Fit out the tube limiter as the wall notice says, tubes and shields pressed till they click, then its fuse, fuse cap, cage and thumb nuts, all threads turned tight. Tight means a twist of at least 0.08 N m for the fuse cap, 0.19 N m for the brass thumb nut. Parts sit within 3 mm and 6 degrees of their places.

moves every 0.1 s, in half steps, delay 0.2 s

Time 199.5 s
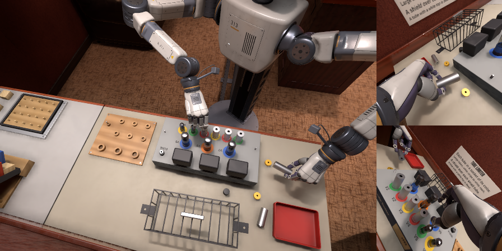C562 R502667344509596473522472407029t515517624i516577625m506543575r490540566l479539560e439614442 L580687303470593520554500584011t515472624i516435625m506456564r490459557l479460552e658589351

R472458490481526453500 L369440531510510519500
R473460488480526455500 L368440528510510519500
R473458486480526455500e490570533 L368440528508510518500r500498499l500499499
R471458485480528455500e497570525 L368440528509510516500e423474461
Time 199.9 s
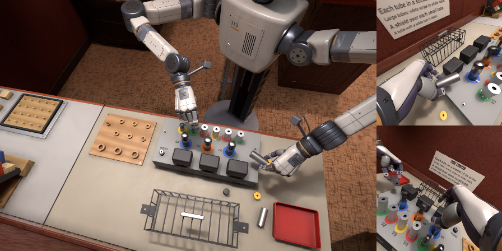C562 R497658341531585458494458410029t515517624i516577625m506543575r490540566l479539560e435627451 L554675309461588528560500580011t515472624i516435625m506455563r490459557l478459551e648585343

R471456485482526455500 L370440529509508516500
R472454483483524460500 L368438528509508516500
R479462482486520467500 L370442529507508515500
R489472477491512478500 L375442527506506513500
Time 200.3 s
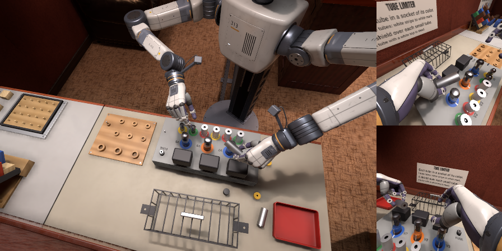C562 R492649338545568442466453418029t515517624i516577625m506543575r490540566l479539560e435639455 L529664315455582536564501577011t515472624i516435625m506455563r490457556l478458551e632580336

R499482480494506487500 L392448522505504510500
L414460520504504508500
L446474512
L475486506
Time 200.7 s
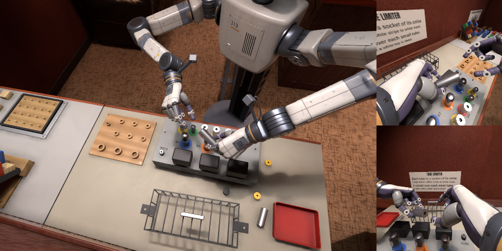C562 R491645334548561437456454423029t515517624i516577625m506543575r490540566l479539560e436644453 L508654320452578541567503574011t515472624i516435625m506455563r490457556l478458551e617576333

R503500499
hold
hold
hold
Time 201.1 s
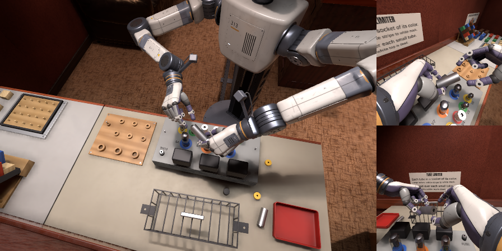C562 R491645334548561437456454423029t515517624i516577625m506543575r490540566l479539560e436644453 L505652321451577541567503574011t515472624i516435625m506455563r490457556l478458551e614575333

hold
R516516485497502497500t500505500i499496500
R531530467494502493500
R539534459t500505500i500496500
R529522466t500505500i500496500 L501502498
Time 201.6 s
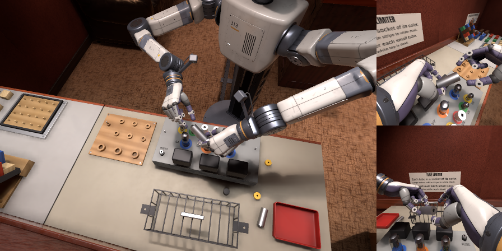C562 R493646332548559436456453423025t515519624i515575625m506543575r490540566l479539560e438649450 L505652321451577541567504574011t515472624i516435625m506455563r490457556l478458551e614575333

R520510482t500504500i500496500
Rt500504500i500496500
R502500501t500505500i500496500
Rt500505500i500496500
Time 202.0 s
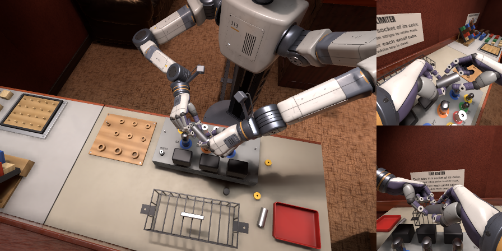C562 R498650327549558435455453424017t515524625i515570625m506543574r490540566l479539560e441654444 L505653321451577541567503574011t515472624i516435625m506455563r490457556l478458551e614575333

Rt500502500i500496500
Rt500499500i500498500
Rt500505498i500497499m500500499
Rt501510497i501493498m500500497r500501498l500500498
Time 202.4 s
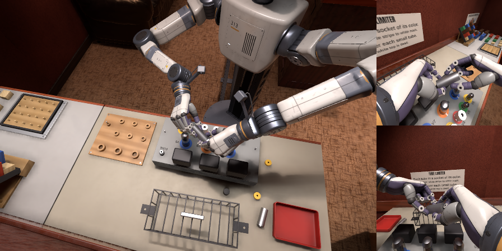C562 R498650327549557435454453424013t515527625i515567625m506543574r490540566l479539560e441654445 L505653321451577541567504574011t515472624i516435625m506455563r490457556l478458551e614575333

Rt501513497i501490498m500500497r500500497l501500497
Ri501490497m500500497r500500497 Lt500495499i500506499
Rm500500497r500500497l501501497 Lt499500500i500501500
Rm500500497r500500497 Lt500502500i500498500
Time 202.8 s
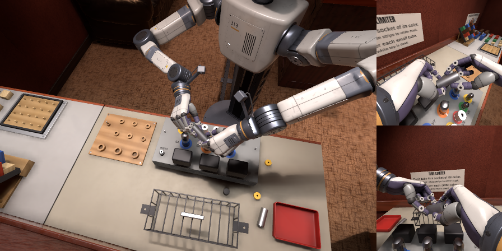C562 R498650327549557435455453424011t515529624i515566625m506543572r490540564l479539557e441654445 L505652321451577541567504574011t515472624i516434625m506455563r490457556l478458551e614575333

Rm500500497r500500497l500500498 Lt500504500i501496500
Rm500500497r500500497l500500498 Lt500507500i500494500m500501503r500501502l500501501
Li500494500m500501506r500500504l501502505
Rm500500497r500501497l500501498 Li499497500m500500506r500501504l500501504
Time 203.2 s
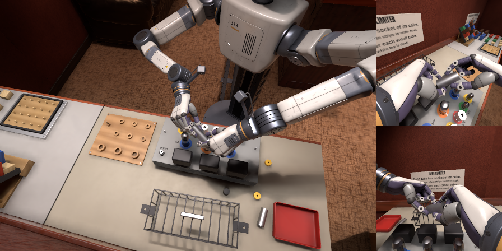C562 R498650327549557435455453424011t515529624i515566625m506544568r490540560l479540554e441654445 L505652321451577541567504574017t515475624i516431626m506455563r490457556l478458551e614575333

Lm500500506r500503504l501502504
Lm500500505r500502504l501501504
Rm500501498r499501499l500501499 Lm500500504r500501505l501500504
L503492497
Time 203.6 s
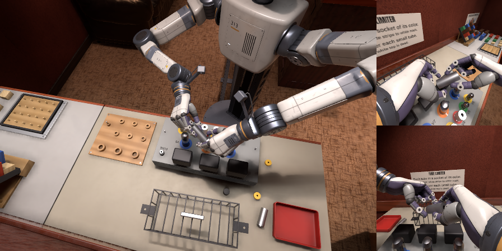C562 R498650327549557435455453424011t515529624i515566625m506544564r490541557l479541552e441654445 L505653321451577541567504574023t515480624i515426626m506456571r490460561l479461556e614575333

L509480493
R500504506504500506500r500502499 L515462488m500500501r500500501l500500501
R499510519512500515500e485458507 L521446484
R497516531524498528500e479428505 L518434485
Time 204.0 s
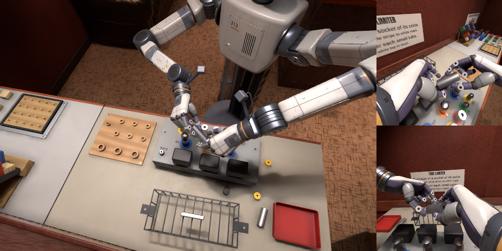C562 R498650327549557435455453424011t515529624i515566625m506545563r490542556l478542551e441653445 L506650320451577541567503574023t515480624i515426626m506456573r490460566l479461559e618576333

R496520539533496538500e478402501 L512434491
R496522539541496545500e484390492 L505446498
R497522537543496550500 L503456499
R500520534543496550500 L501472498
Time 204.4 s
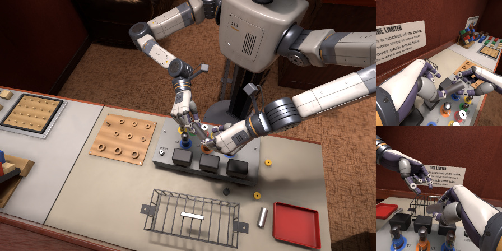C562 R497654333538575446464458417011t515529624i515566625m506545563r490543556l478542551e437637445 L509639318451577541567504574023t515480624i515426626m506456574r490460566l479461560e625577335

R501520532543496550500
R501522532544496548500
R501526532543496550500e533422450
R501530532542496547500e535434451
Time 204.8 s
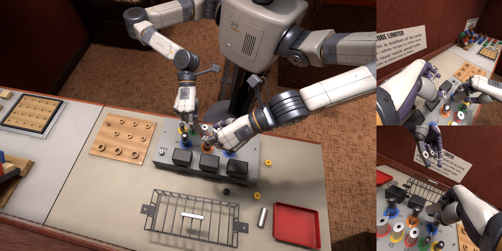C562 R496659341510595471477473406011t515529624i515566625m506545563r490543556l478542551e440620438 L509634318451577541567504574023t515480624i515426626m506456574r490460566l479461560e626577336

R500534534537496543500e536448454
R499538527529496532500e528472465
R498538516517498519500 L500500500
R499530508
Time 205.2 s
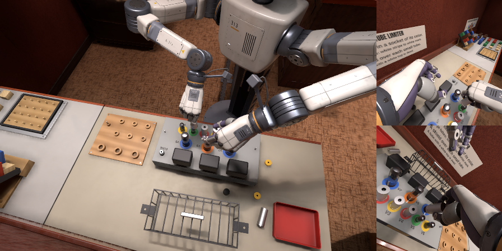C562 R495665348481598496485493401011t515529624i515566625m506545563r490543556l478542551e446610430 L509634318451577541567504574023t515480624i515426626m506456574r490460566l479461560e626577335

hold
hold
R500500500
hold
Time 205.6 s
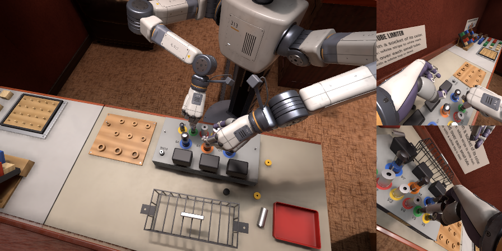C562 R494670350476597501486497401011t515529624i515566625m506545563r490543556l478542551e447611429 L509634318451577541567504574023t515480624i515426626m506456574r490460566l479461560e626577335

Rt500510497
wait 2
R500520500501500498500
R500540500503500497500
R500556500
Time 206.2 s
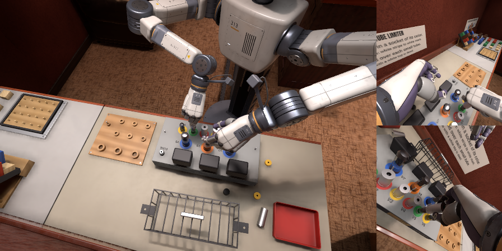C562 R494670350476597501486497401011t515529624i515566625m506545563r490543556l478542551e447612429 L509634318451577541567504574023t515480624i515426626m506456574r490460566l479461560e626577335

R500558500
R500558500
R500552500e500528494
R500542500e502516494
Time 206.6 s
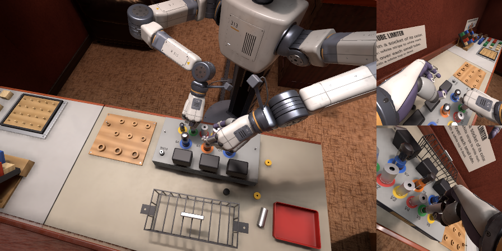C562 R494680350477597502486499401011t515529624i515566625m506545563r490543556l478542551e446618427 L509634318451577541567503574023t515480624i515426626m506456574r490460566l479461560e626577335

R500530500e501514496
R500524500e501516496
R500526500e501514496
R499530502e501516498
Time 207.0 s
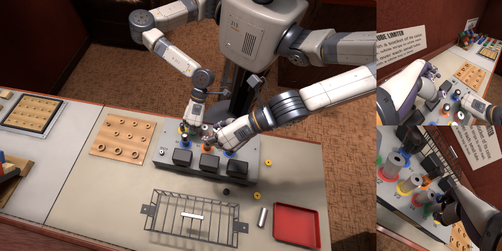C562 R494687350477597502486498401011t514529624i515566624m506545563r490543556l478542551e447621427 L509634318451577541567504574023t515480624i515426626m506456574r490460566l479461560e626577335

R499536502 Le501502503
R499538504
R499534504
R499518504
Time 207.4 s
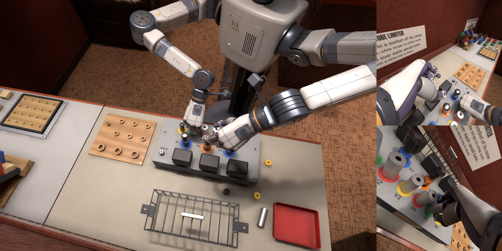C562 R495688349477597500486497401012t513528624i515564624m507545561r490543556l478542551e447622426 L509634318451577541567504574023t515480624i515426626m506456574r490460566l479461560e626577336

R499502504
R499498504
hold
hold
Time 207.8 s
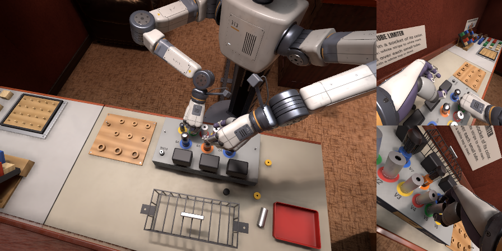C562 R495687349477597501486498401012t513528624i515565624m506545562r490543556l478542551e447621427 L509634318451577541567503574023t515480624i515426626m506456574r490460566l479461560e626577336

hold
hold
Rt501505499i501495499
Rt500499500i500499500
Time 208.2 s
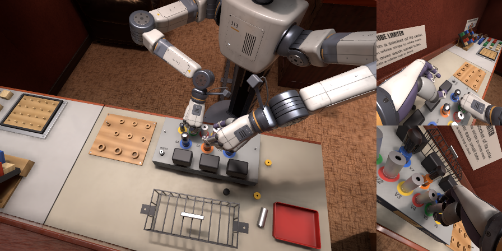C562 R494687350477597502486499401012t514529624i515566625m506545563r490543556l478542551e447621427 L509634317451577541567504574023t515480624i515426626m506456574r490460566l479461560e626577336

Rt500498500i500502500
Rt500496500i500504500
Rt501490500i500509500m500500502r500499502l500499501
Ri500509500m500497505r500496503l500500503
Ri500505500m500499509r500499505l500499504
Rr500499503
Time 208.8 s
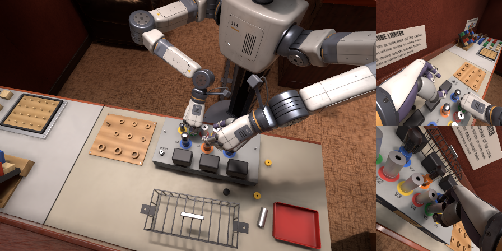C562 R494687350477597502486499401023t514521624i515574625m506544564r490542557l478541552e447621427 L509634318451577541567504574023t515480624i515426626m506456574r490460566l479461560e626577336

R499484497i500500501m500500507r500501505l501497504
R499450497m500501508l501498503
R493416512497500497500r500501503l501499503
R484396539493500491500m500501501r500500502e471446562
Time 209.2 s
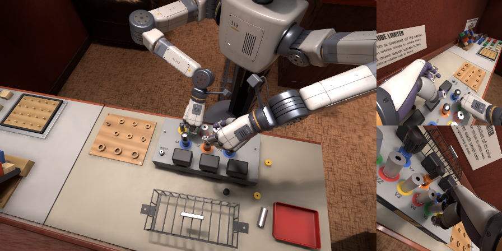C562 R494685350477597502486499401027t514518624i515577625m506543573r490541563l478539557e447619427 L509634318451577541567504574023t515480624i515426626m506456574r490460566l479461560e626577336

R464396563490502488500m500500498e454454598
R445404580488506487500r500499501l500500501e452460621
R430418587487510489500r500499501
R421428588488512491500
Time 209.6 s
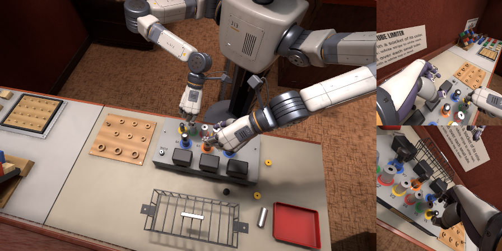C562 R490667357483598497485495401028t514517624i515577626m507544575r490541565l479539559e439611443 L509634317451577541567504574023t515480624i515426626m506456574r490460566l479461560e626577336

R415442588491516497500
R409452590494520498500e485496639
R409462592496524499500
R406470593499526497500
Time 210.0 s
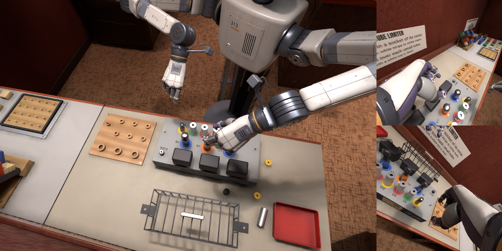C562 R475654374487599491476488404028t514517624i515577626m507543575r490540566l479539560e433609470 L509634318451577541567504574023t515480624i515426626m506456574r490460566l479461560e626577336

R406478593501528496500
R409484590504530495500
R413492585507530494500
R417496580508530490500e522520585
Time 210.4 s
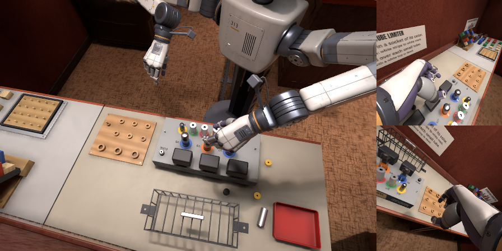C562 R457648392487599492459487410028t514517624i515577626m507543575r490540566l479539560e435613494 L509634318451577541567504574023t515480624i515426626m506456574r490460566l479461560e626577336

R421500576507530488500e526514575
R430502568505530487500
R441504557505526487500
R454504543504520489500
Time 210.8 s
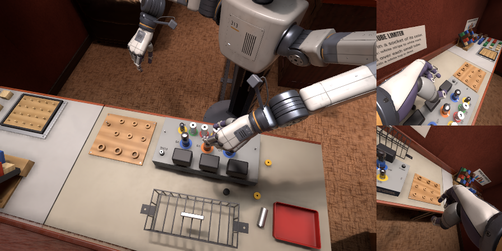C562 R442647407493600498442494419028t514517624i515577626m507543575r490540566l479539560e439616510 L509634318451577541567504574023t515480624i515426626m506456574r490460566l479461560e626577336

R470504525503514492500
R487502512
hold
R500500500500500500500
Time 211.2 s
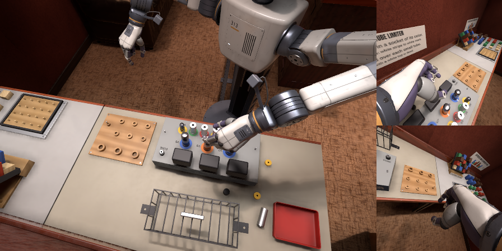C562 R434648415500600500432500427028t514517624i515577626m507543575r490540566l479539560e441619514 L509634318451577541567504574023t515480624i515426626m506456574r490460566l479461560e626577336

hold
R496498501
R475488504495506502500
R447474510492512505500
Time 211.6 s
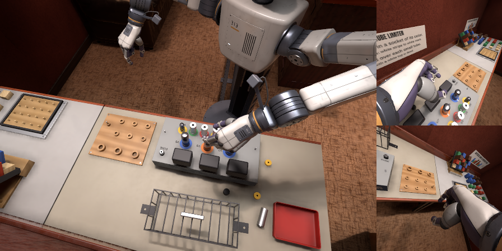C562 R434648415500600500431500427028t514517624i515577626m507543575r490540566l479539560e441619514 L509634318451577541567504574023t515480624i515426626m506456574r490460566l479461560e626577336

R416460525487520506500
R398456539486522508500
R397458554486522508500
R410466561491518507500
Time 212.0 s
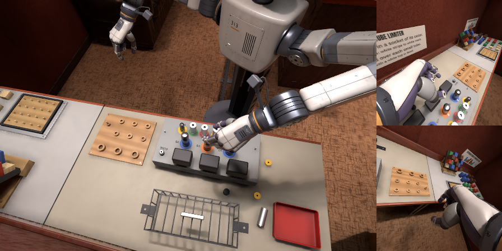C562 R421642419496600493424493435028t514517624i515577626m507543575r490540566l479539560e443620518 L509634317451577541567504574023t515480624i515426626m506456574r490460566l479461560e626577336

R435478561493512506500
R458488557
R487504548500498500500
R510516542503492497500
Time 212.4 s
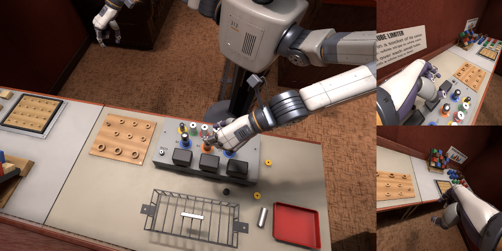C562 R407637430492599489419487443028t514517624i515577626m507543575r490540566l479539560e448623525 L509634318451577541567504574023t515480624i515426626m506456574r490460566l479461560e626577336

R536528541507486494500
R551534542509482493500
R564538547511480493500
R569540551512480491500e544530542
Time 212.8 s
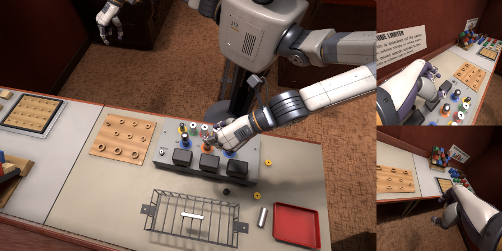C562 R411641438496600492424491436028t514517624i515577626m507543575r490540566l479539560e453627532 L509634318451577541567504574023t515480624i515426626m506456574r490460566l479461560e626577336

R562532546511484493500
R548524537510490495500
R528512521507494498500
R512506509
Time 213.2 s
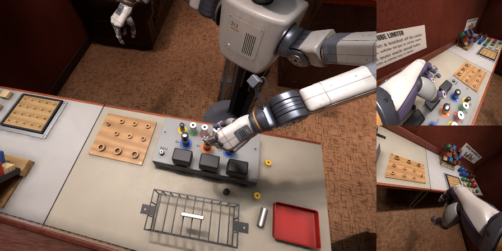C562 R423647447500600498431499428028t514517624i515577626m507543575r490540566l479539560e461631539 L509634318451577541567504574023t515480624i515426626m506456574r490460566l479461560e626577336

hold
hold
hold
hold
R507488492496502499500
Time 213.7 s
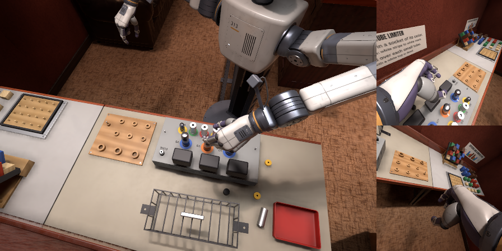C562 R425648448500600500431500427028t514517624i515577626m507543575r490540566l479539560e462632540 L509634318451577541567504574023t515480624i515426626m506456574r490460566l479461560e626577336

R516478485492504499500
R526468471489506500500
R529466462489506500500
R528468453491504501500
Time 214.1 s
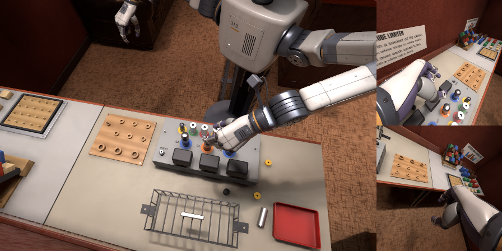C562 R427645446500600496430497429028t514517624i515577626m507543575r490540566l479539560e461631539 L509634318451577541567504574023t515480624i515426626m506456574r490460566l479461560e626577336

R525478449494502500500
R521490444
R516498440
R511508436503498499500
